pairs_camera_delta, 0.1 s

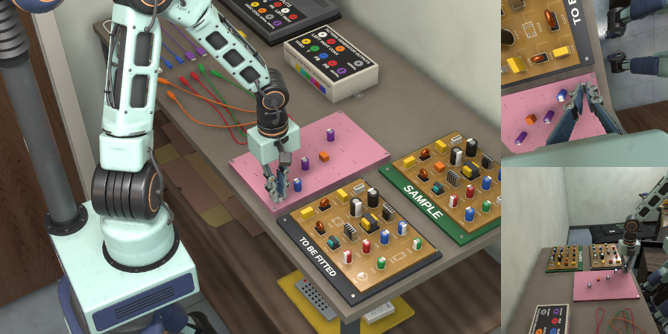R 60 54 1826, 8 73 68, -86 40 -33, 9. Camera 1312, -7 -73 -68

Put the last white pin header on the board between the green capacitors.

position x=+1 y=-10 z=-11 rotation rx=-0.1 ry=-0.5 rz=-0.5 grip=-3
